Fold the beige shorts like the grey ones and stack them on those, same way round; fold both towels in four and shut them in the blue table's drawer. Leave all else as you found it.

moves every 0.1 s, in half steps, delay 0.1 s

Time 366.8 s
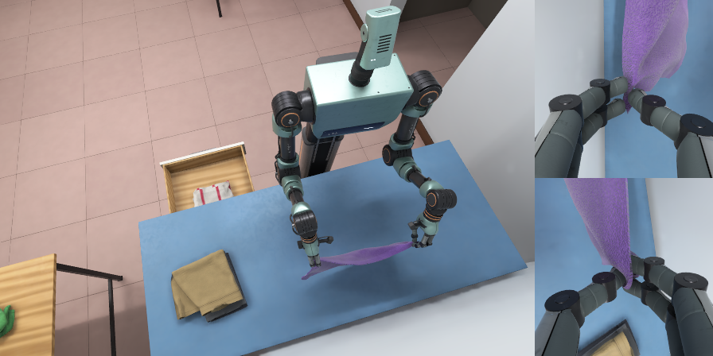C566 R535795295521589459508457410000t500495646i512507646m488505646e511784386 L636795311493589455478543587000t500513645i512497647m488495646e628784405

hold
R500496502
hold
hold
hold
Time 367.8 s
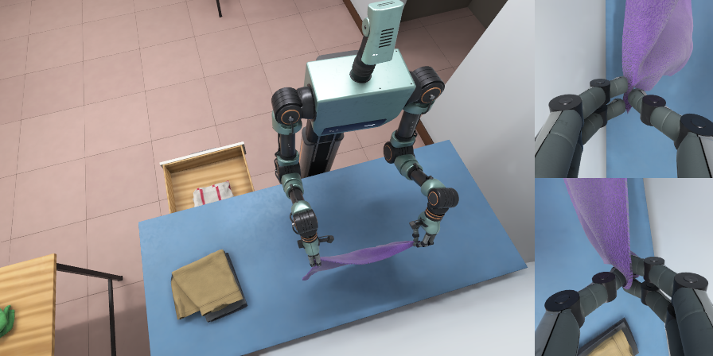C566 R535794295521589459508457410000t500495646i512507646m488505646e511782387 L636794312493589455478543588000t500513645i512497647m488495646e628782406

hold
hold
hold
hold
hold
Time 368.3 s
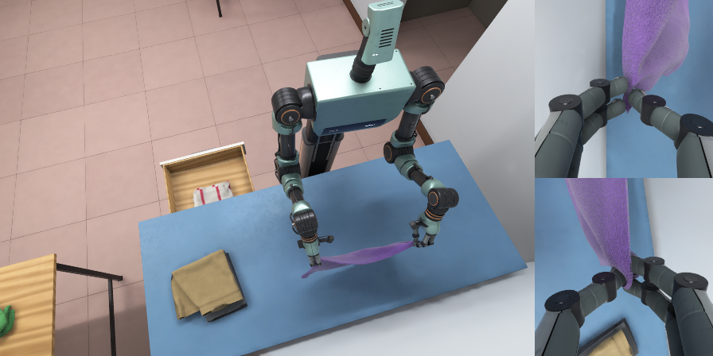C566 R535794295521589459508457410000t500495646i512507646m488505646e511782387 L636794311493589455478543588000t500513645i512497647m488495646e628782406

hold
hold
hold
hold
hold
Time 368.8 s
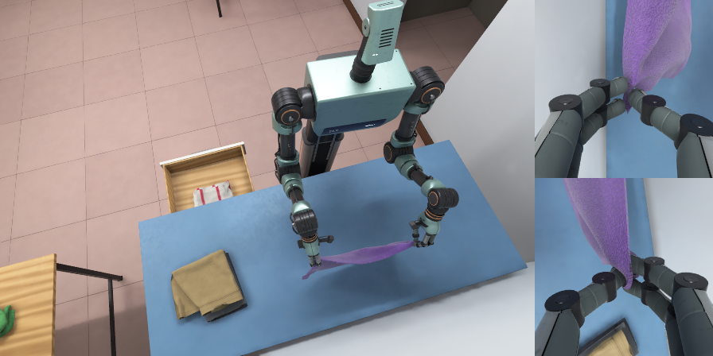C566 R535794295521589459508457410000t500495646i512507646m488505646e511782387 L636794311493589455478543588000t500513645i512497647m488495646e628782406

hold
hold
hold
R498498514 L498498512
R494498525 L500496526
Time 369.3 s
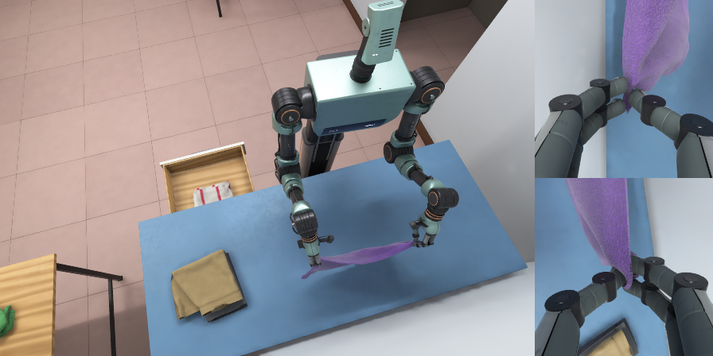C566 R535794295521589459508457410000t500495646i512507646m488505646e511782387 L636794312493589455478543588000t500513645i512497647m488495646e628782407

R490498540 L500496540
R489496548 L499496551500502498500
R488496556 L498498557
R488498556 L498498559
R486500559 L498498559
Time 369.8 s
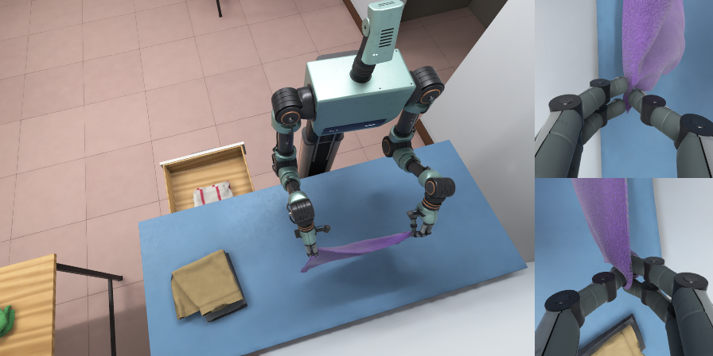C566 R532794306521589459508457410000t500495646i512507646m488505646e508783395 L635794323494589454479544588000t500513645i512497647m488495646e629783415

R486502559 L496500559
R487508563502500502500 L495508563502500502500
R487514563504500501500 L493516566504500501500
R490522554 L496522555506502501500
R493528535504500501500 L497526535
